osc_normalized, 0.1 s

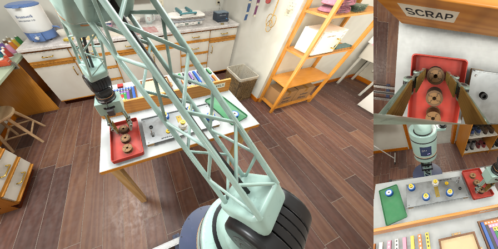R 717 370 9, 0 0 -100, 0 -100 0, 70. Camera 53 184 707, 61 -22 -76, -33 -94 0

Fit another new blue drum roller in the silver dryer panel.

[0.000, 0.000, 0.040, 0.000, 0.000, 0.000, 0.21]
